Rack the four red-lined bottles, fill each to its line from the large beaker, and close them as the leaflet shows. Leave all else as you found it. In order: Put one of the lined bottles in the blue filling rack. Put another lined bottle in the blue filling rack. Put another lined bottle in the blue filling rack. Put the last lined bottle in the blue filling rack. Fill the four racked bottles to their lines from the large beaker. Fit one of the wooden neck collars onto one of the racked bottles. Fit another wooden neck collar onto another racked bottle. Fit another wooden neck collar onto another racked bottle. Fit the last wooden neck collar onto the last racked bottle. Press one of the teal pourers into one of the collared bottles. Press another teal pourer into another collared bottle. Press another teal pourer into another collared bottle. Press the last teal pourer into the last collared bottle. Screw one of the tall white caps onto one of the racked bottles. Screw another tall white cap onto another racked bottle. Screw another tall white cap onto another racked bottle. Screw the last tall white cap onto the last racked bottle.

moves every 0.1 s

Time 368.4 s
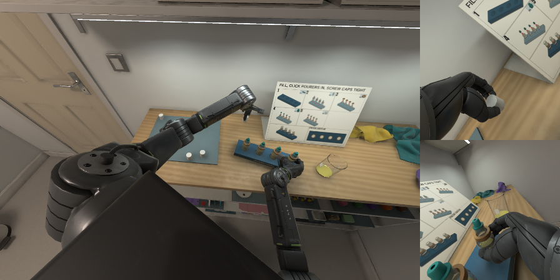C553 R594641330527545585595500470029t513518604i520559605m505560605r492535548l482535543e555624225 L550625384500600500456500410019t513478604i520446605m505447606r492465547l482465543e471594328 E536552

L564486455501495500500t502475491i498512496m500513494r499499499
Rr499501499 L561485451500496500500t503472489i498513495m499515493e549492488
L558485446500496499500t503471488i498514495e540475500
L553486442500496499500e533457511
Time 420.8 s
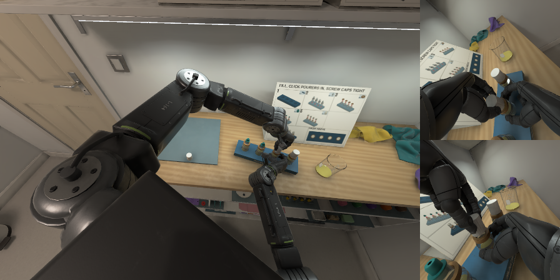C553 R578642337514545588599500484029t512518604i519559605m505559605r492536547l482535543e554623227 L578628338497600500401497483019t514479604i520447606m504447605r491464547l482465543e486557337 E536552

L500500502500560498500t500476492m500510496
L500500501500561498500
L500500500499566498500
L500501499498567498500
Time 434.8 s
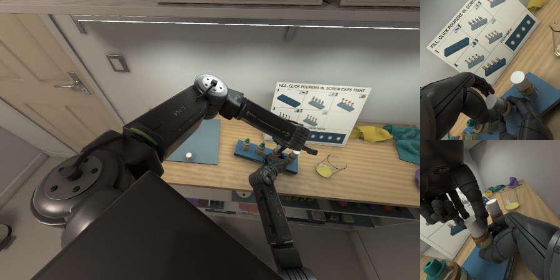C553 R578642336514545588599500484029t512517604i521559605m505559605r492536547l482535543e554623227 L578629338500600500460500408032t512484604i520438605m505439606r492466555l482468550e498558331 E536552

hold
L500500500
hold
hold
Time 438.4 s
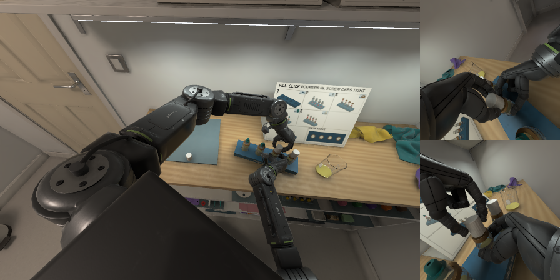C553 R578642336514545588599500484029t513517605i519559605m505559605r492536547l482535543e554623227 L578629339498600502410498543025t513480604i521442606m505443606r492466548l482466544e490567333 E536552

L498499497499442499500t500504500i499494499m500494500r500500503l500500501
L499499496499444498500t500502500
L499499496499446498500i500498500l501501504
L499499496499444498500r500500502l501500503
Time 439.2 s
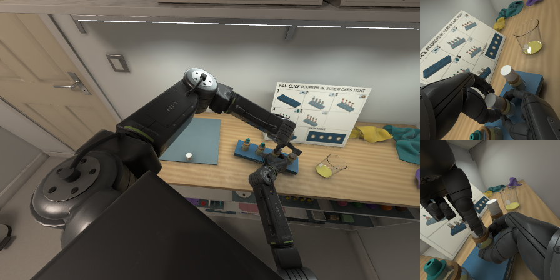C553 R578642336514545588599500484029t513517605i519559605m505559605r492536547l482535543e554623227 L578629338499600499431499427032t513483604i520438605m506438606r492466553l482467548e491556335 E536552

Rt501530490i499485496 L501498499502453499500l500500501
L500499499501469500500r500500502l500500501
hold
L499499499l501500501
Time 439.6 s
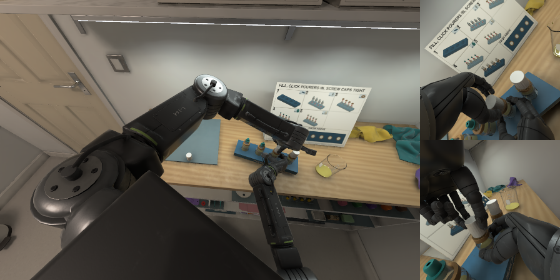C553 R578642336514545588599500484029t512517604i520559605m505559605r492536547l482535543e554623227 L578629338500600500459500409032t513483604i520438605m506438606r492466555l482467549e498559331 E536552

hold
hold
hold
L500499499500501500500t500497500i500503500m500504500
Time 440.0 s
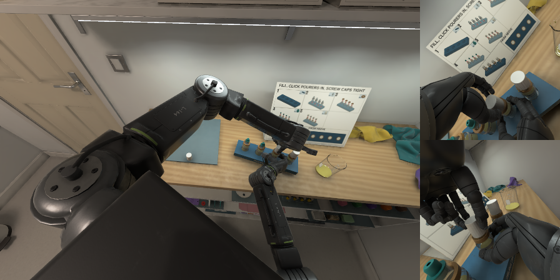C553 R578642336514545588599500484029t512517604i520559605m505559605r492536547l482535543e554623227 L578629338500600500461500408032t513483604i520438605m506438606r492466556l483467550e498559331 E536552

L500499499500502500500t500495500i500504500m500506500
L499499499500503500500i500504500
L499499499500503500500t500499500i500504500m500506499
L499500499500503500500t500501500i500504500m500506500
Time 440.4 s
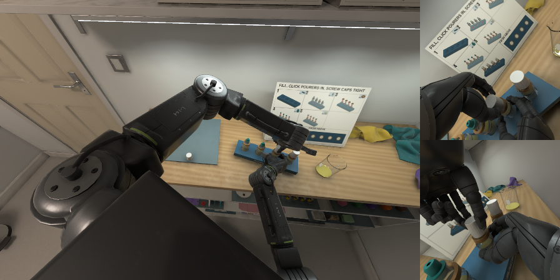C553 R578642336514545588599500484029t512517604i520559605m505559605r492536547l482535543e554623227 L578629338500600500458500409024t513480605i520444605m506445606r492466556l483467550e498559331 E536552

L500500499500506500500i500504500m500501500
L500500499500523500500i500504500e488495507
L499500499500543500500i500505500
L499500499500559500500t500492498i500502499m500505498
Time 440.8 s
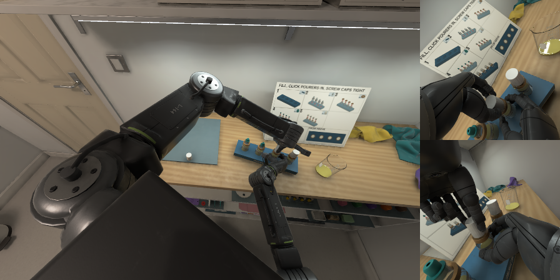C553 R578642336514545588599500484029t512517604i520559605m505559605r492536547l482535543e554623227 L578629338499600500436499423023t513482605i520447606m506445606r492466556l483467550e495558333 E536552

L498500499499566500500t501480495i499507497m499511496r500500498l500500499e473487513
Rt503530490 L498500499499564499500t502470489i498513495m499515494l500500498
L499499500499559498500t502469488i497515494m499516493r500500497e489489505
L500498501500555497500i497516494m499517492l500500498
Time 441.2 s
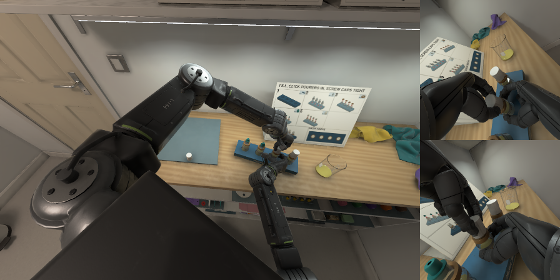C553 R578642336514545588599500484029t512517604i520559605m505559605r492536547l482535543e554623227 L578629338497600499402497479019t513478604i520446605m505446605r492466553l482467548e488554336 E536552

L501498501500553497500r500500498l500500498
L501498501500553498500r500500498
L500498500499548498500r500500498l500500498
L500498499499540498500
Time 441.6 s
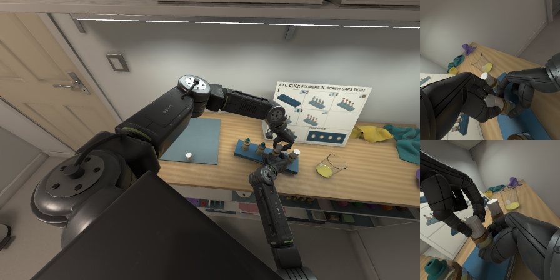C553 R578641336514545588599500484029t512517605i520559605m506559605r492536547l482535543e554623227 L578629338498600501403498526019t514478604i519447605m504447605r492466551l482467546e487561336 E536552

L500498498498532498500r500500498l500499498
L500499498499526498500
L499499498499523499500r500500498l500499498
L499498498500521499500
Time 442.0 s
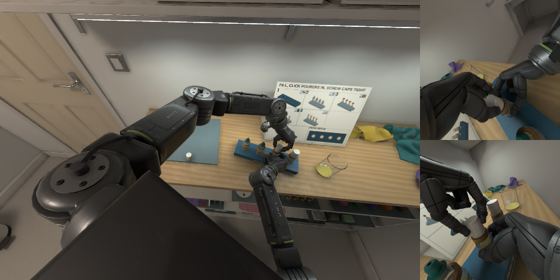C553 R578641336514545588599500484029t513517605i520559605m506559605r492536547l482535543e554623227 L578629338500600500418500557019t514478604i519447605m504447605r492466549l482466543e491567333 E536552

L499498498500521500500t500479493i499512496m501512495r499499498l500499499
L500498498500521500500
L500498499500517500500t499479493
L500499498500511500500r500499499
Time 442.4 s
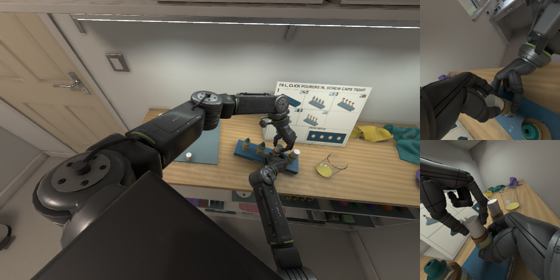C553 R578641336514545588599500484029t513517605i520559605m506559605r492536547l482535543e554623226 L578629338500600500431500572019t513478604i521447605m505447606r491465547l482465543e496569330 E536552

hold
hold
Lt500476492i497513496m500514494r500499500
L499498499t500473490i497514495m500515493
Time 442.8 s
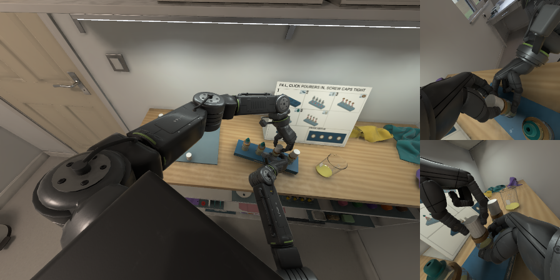C553 R578641336514545588599500484029t513517605i520559605m505559605r492536547l482535543e554623226 L578629338500600500433500574019t513479604i520447605m506447606r492464547l482465543e498569329 E536552

Lt501471489i497515495
L499498499500497500500t500486496i499507498m499508497
L499499499500493500500t500501500i501500500m499500500e495496503
L499499499501478500500i501499500m499499500r500501500
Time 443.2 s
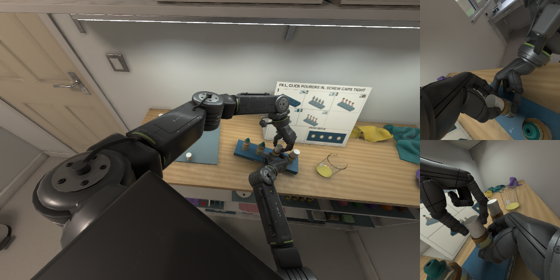C553 R578641336514545588599500484029t513517605i520559605m505559605r492536547l482535543e554624227 L578629338500600500430500572022t514480605i520446606m506445606r492464547l482465543e497569329 E536552

L499499500501459501500t500501500i500498500m499499500
L499499500501446501500t500502500i500498500m500498500
L498499499500441500500t500503500i500497500m500497500e473466518
L499498497500442498500t500504500i499495499m500493499r500501502l500501501
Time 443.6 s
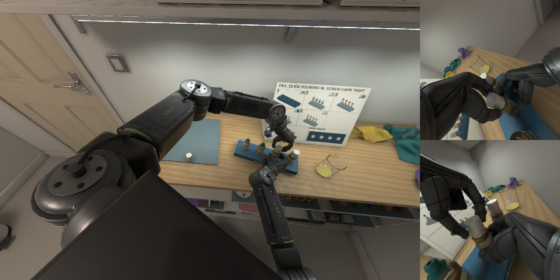C553 R578642336514545588599500484029t512517605i520559605m505559605r492536547l482535543e554623226 L578630339497600502403497526028t513482604i521442606m505442606r492465547l482465543e488564335 E536552

L498499496499446498500t499502500i499495499m500495499r500501505l500502504e496460506
Re501499502 L499499495499448498500l500501503e499482502
L499499496499447498500t499499500i500499500l501502503e499504500
L500498498500441498500r500500502l501501503e508513496
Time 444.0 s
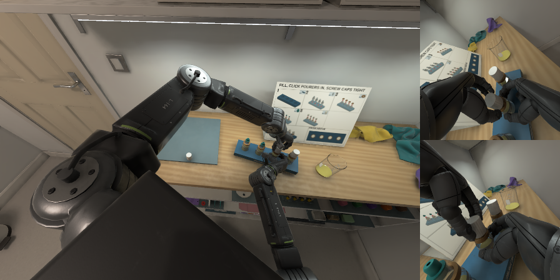C553 R578641336514545588599500484029t512517605i520559605m505559605r492536547l482535543e554623227 L577629338497600500404497471033t513483604i520438605m505438605r492466552l482467547e487555337 E536552

L501497500501439498500
R500499499 L502497500501448498500r500500502
L502498500502462498500r500500502l500500501
Ll500500501
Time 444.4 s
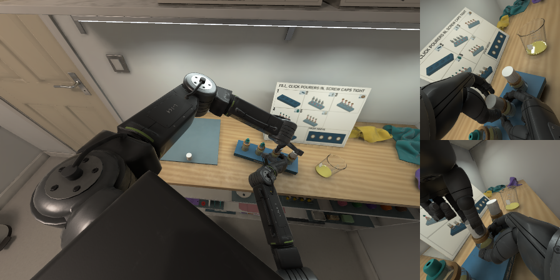C553 R578642336514545588599500484029t512517605i520559605m505559605r492536547l482535543e554623227 L578629338500600499431499427032t512483604i520438605m505438605r492466554l482468549e491559335 E536552

Ll500500501
L499499499r500500501
hold
hold
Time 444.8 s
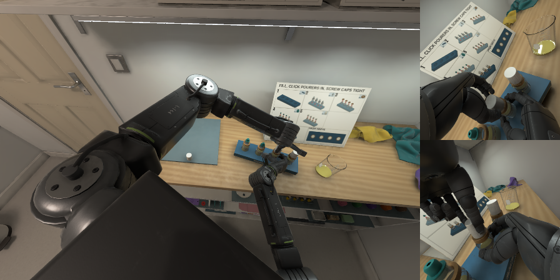C553 R578642336514545588599500484029t512517605i520559605m505559605r492536547l482535543e554623227 L578629338500600500435500424032t512483604i520438605m505438605r492466555l482468550e492560334 E536552

hold
Lt500496500i500503500m500504500
L499500499500501500500t500495500i500504500m500505500
L499500499500502500500t500495500i500504500m500505500
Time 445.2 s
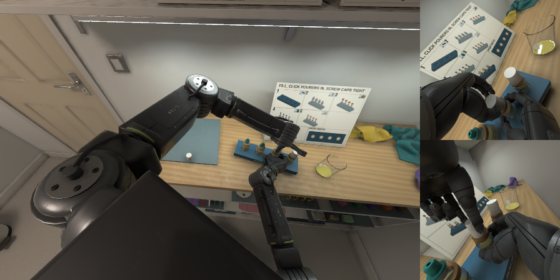C553 R578642336514545588599500484029t512517605i520559605m505559605r492536547l482535543e554623227 L578629338500600500435500424027t512481605i520440605m505441605r492466555l482468550e492560334 E536552

L499500499500503500500t500501500i500504500m500505500
L500499499500504500500t500501500i500504500m500505500
L500499499500505500500i500504500m500501500
L500499499500509500500i500504501m500499500
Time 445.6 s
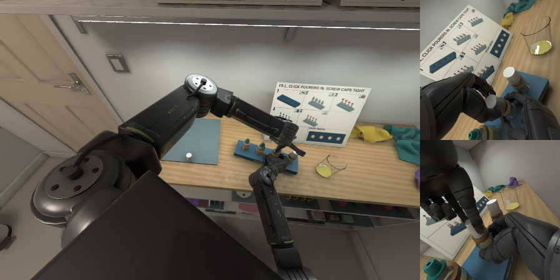C553 R578642336514545588599500484029t512517605i520559605m505559605r492536547l482535543e554623227 L578629338500600500432500426024t512481605i520445605m505445606r492466555l482468550e491560334 E536552

L499500499500513500500i500504501
L499500499500517500500t501487497i499504498m500507498r500500499
L499500499500519500500t502478493i498508496m499512495r500500497l500500498e491495504
L499499499500520500500t502479494m499510496l501500498
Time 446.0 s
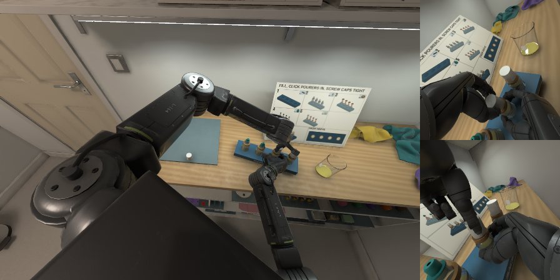C553 R578642336514545588599500484029t512517605i520559605m505559605r492536547l482535543e554623227 L578630338500600500420500440020t514478604i520446605m505447605r492466554l482467549e489559335 E536552

Rt504530490i499485495m499486494 L500499499500520500500t501478493i499511497m499510496
L500498500500521499500t500479493i499511496r500500498l501499498
L500498500500521499500r500500498
L500499499500521499500t499478493i498512496m500511496r500500498l500500498
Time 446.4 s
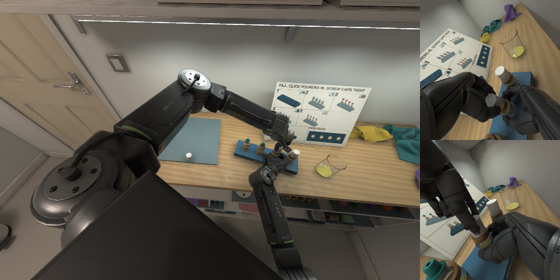C553 R578642336514545588599500484029t514517605i521559605m505558605r492536547l482535543e554623227 L578629338500600500409500458019t515478604i520445605m504447605r492466551l483467546e487558336 E536552

L500499499500520500500t498475491i498514495m500512495r500500498l500500498
L499499499500520500500t498472489i498515495m500513494r500500498e499495501
L499499499500520500500t498471488i498516494r500500498l500500498
L499499499500517500500r500499498l500499499
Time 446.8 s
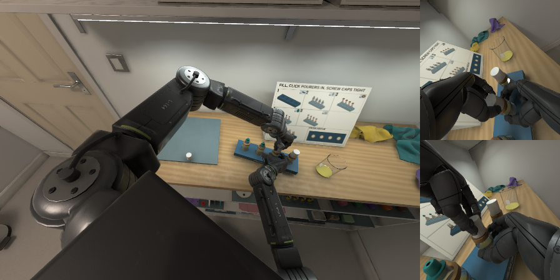C553 R578641336514545588599500484029t514517605i521558605m505558605r492536547l482535543e554623227 L578629338500600500402500478018t516477604i519445605m504447605r492466549l482467544e486556337 E536552

L500499499500513499500t497472488m501513493l500499499
L500499499500510499500
Rt501530490i498486496m500488496 L500499498500508500500
L500499498500507500500t496472488r499499499l500499499
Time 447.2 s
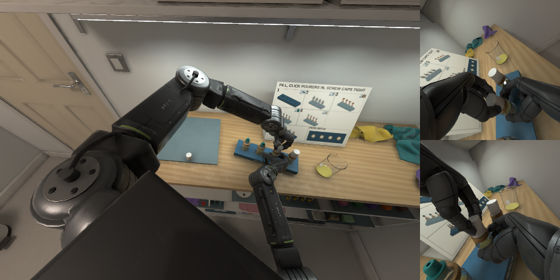C553 R578641336515545588599500484029t514517605i520558605m505558605r492536547l482535543e554623227 L578629338500600500401500489018t516477604i520445605m505447605r492465548l482466543e486556337 E536552

L500499498500507500500
L499499498500507500500e501501499
L499499498500508500500t495472488
L499499498499508500500
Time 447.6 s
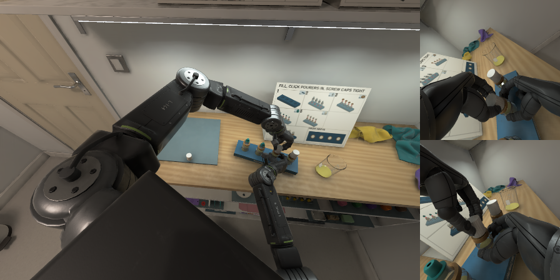C553 R578642336515545588599500484029t514517605i520559605m505558605r492536547l482535543e554623227 L578630338500600500400500495018t516477604i520445605m505447605r491464547l482465543e486557337 E536552

L499500498500508500500
Rt500531490 L499500498500507500500
L499499498500507500500t493472488m500513494r500499500
R500499499500500500500 L499499499500500500500
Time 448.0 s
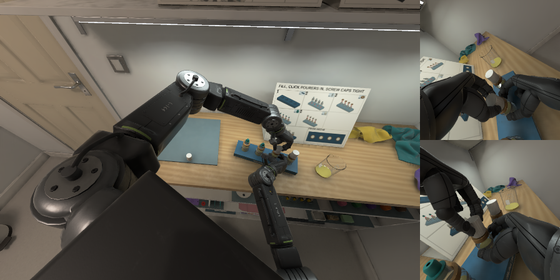C553 R578643336515545588599500484029t514516605i520559605m505558605r492536547l482535543e554623227 L578630338500600500400500503019t516477604i520445605m505447605r491464547l482465543e486559337 E536552

hold
hold
L500499498
Lt492472488
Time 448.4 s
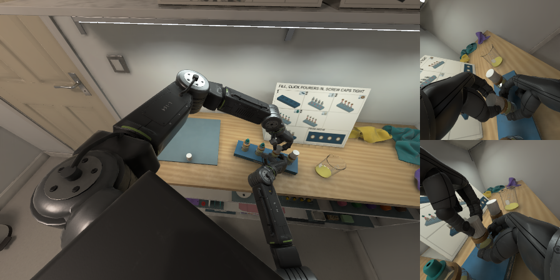C553 R578643336515545588599500483029t514516605i520558605m505558605r492536547l482535543e554623227 L578630339500600500400500500019t516477604i520445605m506447605r491464547l482465543e486558337 E536552

Rt499527491i499488497m500490497 Lt493475490i499514495m499512494
Rt499512498i500495499m500496499 Lt496490497i499506498m500505498
R499499498t500499500i500501500m500501500 L499498498t501500500i499500500m501500500
R499498497t500499500 L499497498t500501500i499499500m501499500
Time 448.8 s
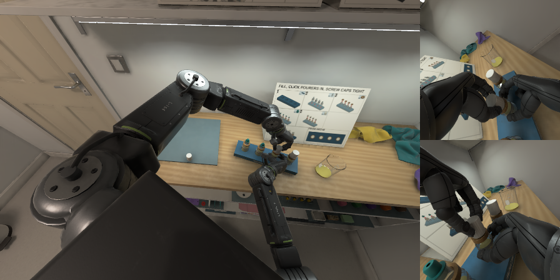C553 R578643336515545588599500483032t514514605i520560605m505559605r492536547l482535543e554623227 L578630338500600500400500500021t517479604i519444605m506447605r491464547l482465543e486558337 E536552

R499498495t500499500i500502500m500502500 L499495498t499501500i500498500m500498500
R498495490t500499500i500502500m500502500 L499489498t499501500i500498500m500497500
R497492484t500496499i500504500m500504500 L500481498t499503500i500495500m500495500
R494486473500499500500t499492499i500510500m500510500r500498502l500499503 L500467498t498508500i500491500m500489500r500500503l500501501
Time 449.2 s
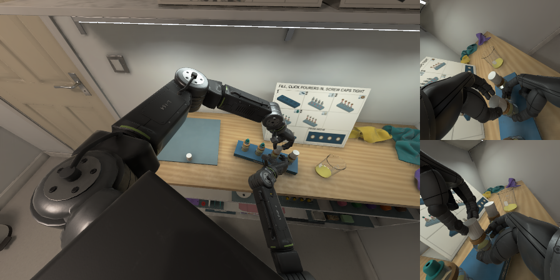C553 R577641333515545588599500484039t514512605i520563605m505562605r492536547l482535543e554624224 L578627338500600500400500501028t516482604i520440605m506442605r491464547l482465543e485557337 E536552

R491482462500498500500t499495499i500507500m500508500r500498505 L499454498t498507500i500493500m500491500r500502505l500502505
R479482456500496500500t499498500r500499504l501498503e498508458 L499440499t498504500r500503504l500501503e492468503
R466486456500494500500r500500502l501499504e495507457 L497432499t498501500r500501504l501502503e490464502
R460492479501492500500t500501500r500500502e492504479 L485434498r500501504l501501502
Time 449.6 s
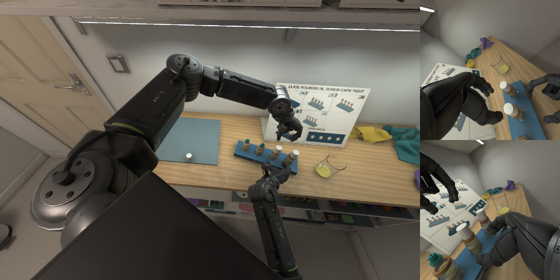C553 R571636321511546588599500488049t513508604i520569605m505569605r492534551l482533548e553627213 L578609339500600500400500501040t513487604i520435605m506434605r491466553l482467547e483549338 E536552

R462497509501492500500t500501500e491500507 L468442499r500500503l501501502
R472503537501492500500r500500502l500500501 L450460500
R482509551500493500500r500500502l500500501 L437477501l500500501
R490514551500494500500e503489546 L436491500
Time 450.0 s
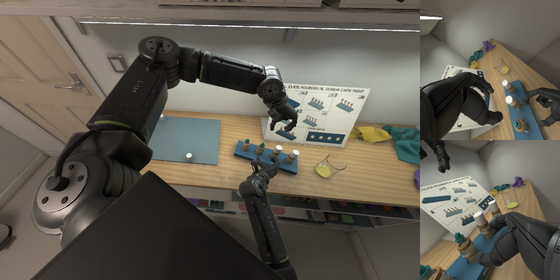C553 R562638331504545589600500496048t513509604i520569605m505569605r492534554l482533550e551626217 L564597339500600501400500500040t513487605i520435605m506434605r492466555l482468549e470540340 E536552

R495516544r500500502e509488543 L441496499l500500501
R499513533e513488536 L452499498
R502510523e512490528 L464499497l500499501
R502506513e508492518 L477500497
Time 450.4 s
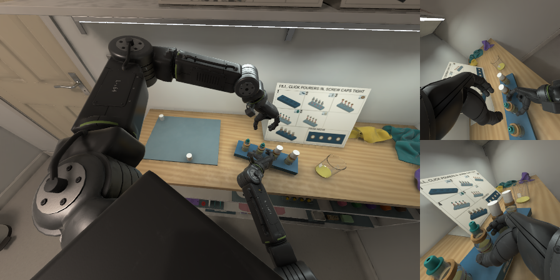C553 R562642341502545589600500498048t513509604i520569605m505569605r492534555l482533550e553623229 L549596339500600501400500501040t513487605i520435605m506434605r491466555l482467550e454540340 E536552

Re505495510
R501501502
Rm500501501
hold
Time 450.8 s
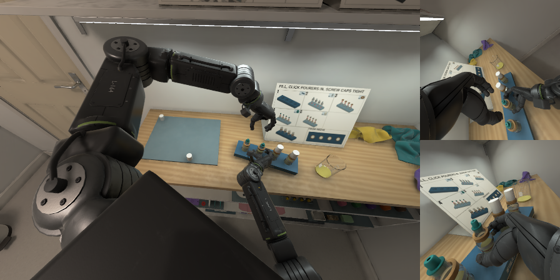C553 R562643343502545589600500498048t513509604i520569605m505569605r492534555l482533550e555622231 L547597339500600500400500501040t513487605i520435605m506434605r491466555l482467550e451540340 E536552

L500500499
hold
L500500498
Rm500502500 L501501496499500499500
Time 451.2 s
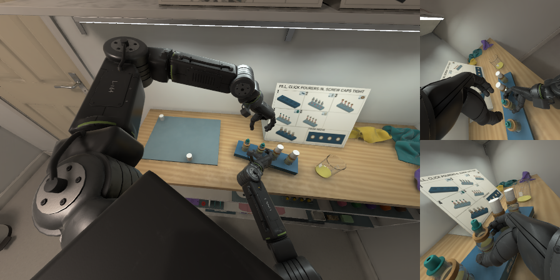C553 R562643343502545589600500498048t513509604i520569605m505569606r492534555l482533550e555622231 L547597339500600500400500501040t513487605i520435605m506434605r491466555l482467550e451540340 E536552

L502502492498500499500e500508501
L504504488496501498500e500515502
Rm500502499 L505506484495502497500e499521502
L505508481493502496500e498529502
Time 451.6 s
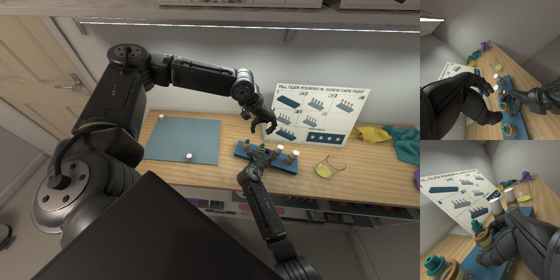C553 R562643343502545589600500498048t513509604i520569605m505569605r492534555l482533550e555622231 L548599335502600496400502502040t513487605i520435605m506434605r491466555l482467550e451543341 E536552

Re501501501 L505510479492501494500e496534501
L504510477491500493500e493541499
L502510478490499492500e490543497
L499510480489498492500e487548494
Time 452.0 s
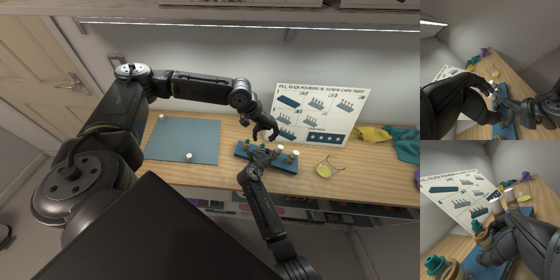C553 R562643343502545589600500498048t513509604i520569605m505569605r492534555l482533550e555622231 L550601329509599487400509501040t513487605i520435605m506434605r491466555l482467550e449554341 E536552

L496510483489496492500e483552490
L492510488489494492500e479553486
L487511493489492492500e475554481
Rm500503501 L481512499490490492500e470550477
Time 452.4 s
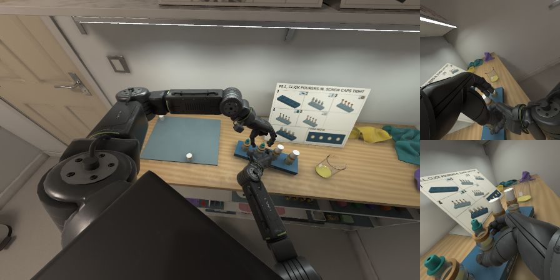C553 R562643343502545589600500498048t513509604i520569605m505569605r492534555l482533550e555622231 L547604325518595476402517494040t513487605i520435605m506434605r491466555l482467550e443570337 E536552

L477515503492489493500e468550472
L475519506495490493500e469548468
L473524507498492494500e470548464
L469529509501492496500e470545460
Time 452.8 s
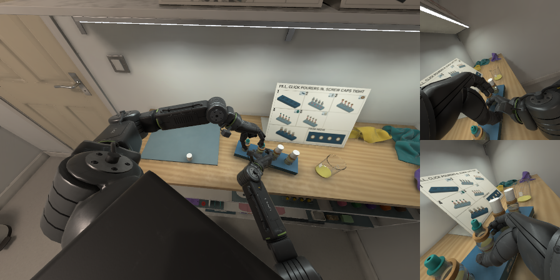C553 R562643343502545589600500498048t513509604i520569605m505570606r492534555l482533550e555622231 L541609327527592473404523484040t513487605i520435605m506434605r491466555l482467550e434585328 E536552

L463533512502491498500e468541456
L457535514504490500500e466535453
Rm500502499 L450537516505489503500e464528450
L443538517506488506500e463521449
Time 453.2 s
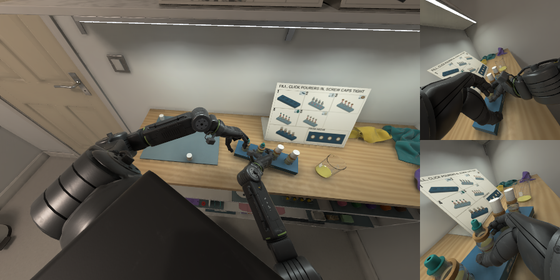C553 R562642343502545589600500498048t513509604i520569605m505570606r492534555l482533550e555622231 L529619331531592478407526475040t513487605i520435605m506434605r491466555l482467550e424596315 E536552

L437537516506488508500e463513449
Rm500502500 L433536515507489510500e464507451
L431534512507489512500e465501453
L430530510507490514500e467496457
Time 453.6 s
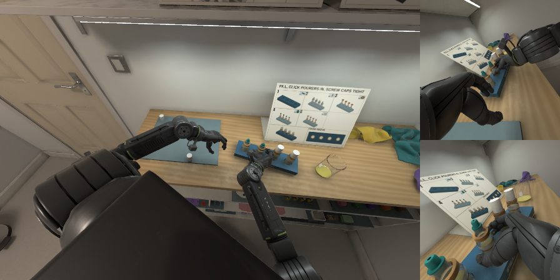C553 R562643343502545589600500498048t513509604i520569605m505570605r492534555l482533550e555622231 L507631337524596489409519464040t513487605i520435605m506434605r491466555l482467550e412599299 E536552

L432526507507491515500e470492461
L436521505506493515500e474489465
L441517504506495514500e477487470
L448513502505496513500e481487475
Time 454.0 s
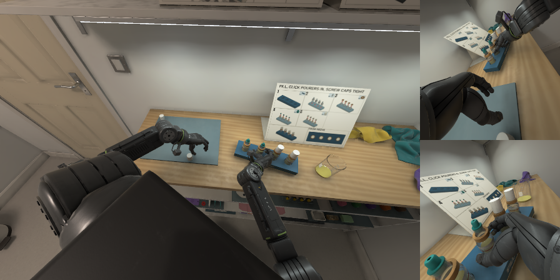C553 R562643343502545589600500498048t513509604i520569605m505570605r492534555l482533550e555622231 L486638340511599496410508458040t513487605i520435605m506434605r491466555l482467550e403597288 E536552

L457510501504497511500
L466506500503497509500
L477504499502498507500
L486502499
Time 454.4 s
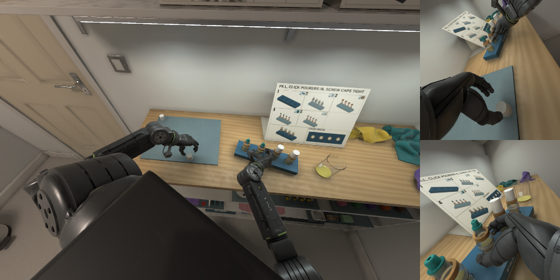C553 R562643343502545589600500498048t513509604i520569605m505570605r492534555l482533550e555622232 L476640341502600500411502455040t513487605i520435605m506434605r491466555l482467550e399593282 E536552

hold
Rm500502501
hold
hold
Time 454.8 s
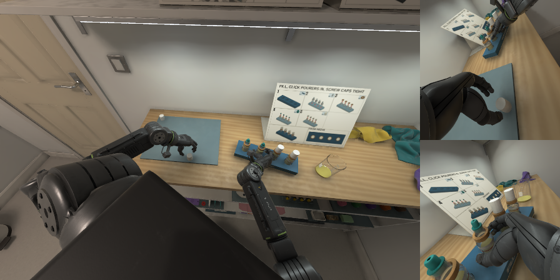C553 R562643343502545589600500498048t513509604i520569605m505570606r492534555l482533550e555622232 L474641341501600500411501455040t513487605i520435605m506434605r491466555l482467550e398593281 E536552

hold
hold
Rm501501499
L501499498
